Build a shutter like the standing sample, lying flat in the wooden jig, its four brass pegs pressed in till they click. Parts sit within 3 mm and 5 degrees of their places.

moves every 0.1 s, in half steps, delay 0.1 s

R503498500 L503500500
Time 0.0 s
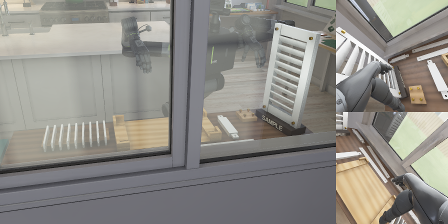C527 R466630639500600500556500417096t515488623i521606624m504606625r487607622l472604602e442627719 L609633671500600500443500582096t515512623i521394624m504394625r487393622l472396602e668599721

B499498499
B498493497
B496486495
L498498497 B493479492
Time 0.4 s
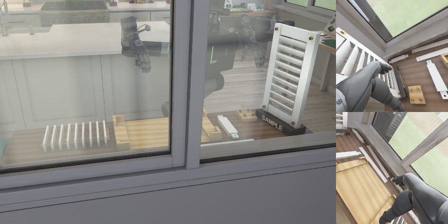C527 R464630640500600500556500417096t515488623i521606624m504606625r487607622l472604602e440627719 L607633671500600500444500583096t515512623i521394624m504394625r487393622l472396602e666599720

B490473489
B488467487
B486461485
B484456483
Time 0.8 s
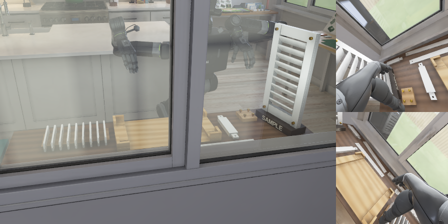C527 R447630639500600500553500415096t515488623i521606624m504606625r487607622l472604602e428627720 L591633666500600500447500585096t515512623i521394624m504394625r487393622l472396602e653599714

B483452481
B482447479
B481445478
B480443477
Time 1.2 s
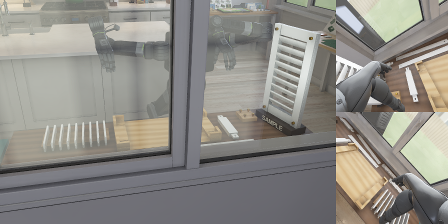C527 R418630641500600500548500412096t515488623i521606624m504606625r487607622l472604602e405627722 L563633658500600500452500588096t515512623i521394624m504394625r487393622l472396602e630599704

B479441477
B478440477
B478440476
B479442477
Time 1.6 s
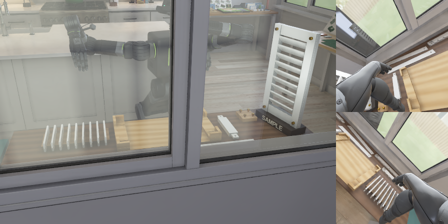C527 R380631646500600500541500409096t515488623i521606624m504606625r487607622l472604602e370627729 L526633652500600500459500591096t515512623i521394624m504394625r487393622l472396602e593599691

B480442477
B481444478
B482448479
B483452481
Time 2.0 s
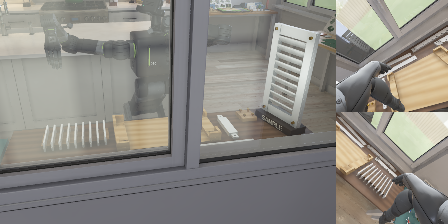C527 R352630651500600500535500406096t515488623i521606624m504606625r487607622l472604602e350627734 L498633649500600500464500593096t515512623i521394624m504394625r487393622l472396602e571599684

B484457483
B486462485
B489468488
B492475490
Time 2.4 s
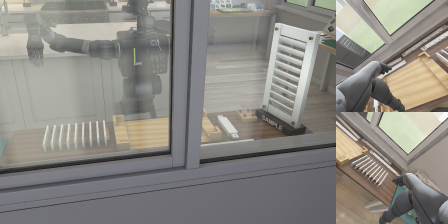C527 R329630658500600500531500405096t515488623i521606624m504606625r487607622l472604602e330627740 L475632648500600500469500595096t515512623i521394624m504394625r487393622l472396602e548599679

B493481492
B495487495
hold
hold
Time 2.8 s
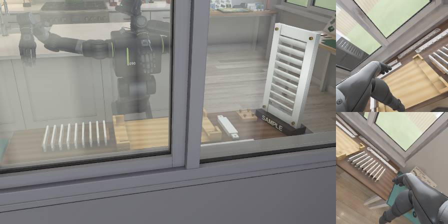C527 R319630660500600500529500404096t515488623i521606624m504606625r487607622l472604602e321627743 L465633647500600500471500596096t515512623i521394624m504394625r487393622l472396602e537599677

hold
hold
hold
hold
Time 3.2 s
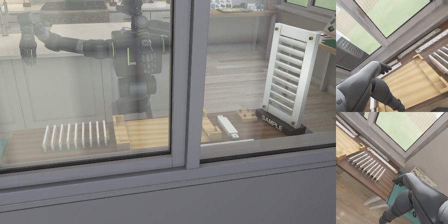C527 R320630660500600500529500404096t515488623i521606624m504606625r487607622l472604602e320627743 L466633647500600500471500596096t515512623i521394624m504394625r487393622l472396602e536599677

hold
hold
hold
hold
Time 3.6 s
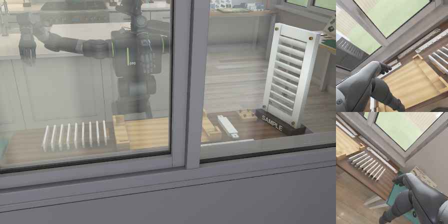C527 R319630660500600500529500404096t515488623i521606624m504606625r487607622l472604602e320627743 L465632647500600500471500596096t515512623i521394624m504394625r487393622l472396602e536599677

Li501500500r500505501
Lm501500500r500528499l501515506
Li502500500m502500500r501560478l505546502
Lr502557452l507562477
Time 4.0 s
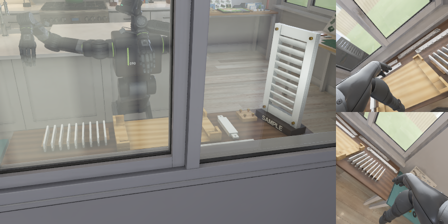C527 R319630660500600500529500404096t515488623i521606624m504606625r487607622l472604602e320627743 L465633647500600500471500596096t515512623i522395624m505394625r487414622l473406607e536599677

Lr505531448l505545454
Lr502506469l503516459
Lr500500490l501501482
Lr500500498
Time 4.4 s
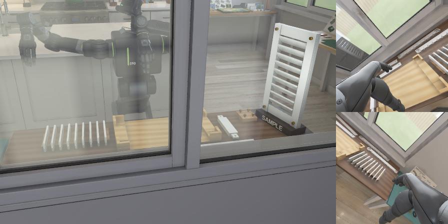C527 R320630660500600500529500404096t515488623i521606624m504606625r487607622l472604602e320627743 L465633647500600500471500596096t515512623i523394624m506394625r490460567l478462562e536599677

Ll501499497
Ri501500500r500495501 Lr500500499
Rm501500500r500472499l501485506 Ll500500498
Ri502500500m502500500r501440477l505454502 Ll500500499
Rr502443452l507438477
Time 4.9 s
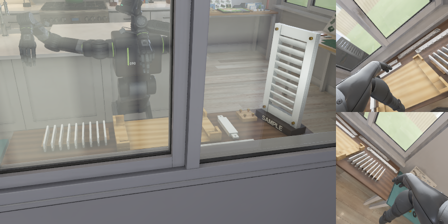C527 R320630660500600500529500404096t515488623i522605624m504606625r487596623l472600604e320627743 L465633647500600500471500596096t515512623i523394624m506394625r490460566l479461560e536599677

Rr506470449l506455454
Rr502493473l504484459
hold
Rr500500496l501500495
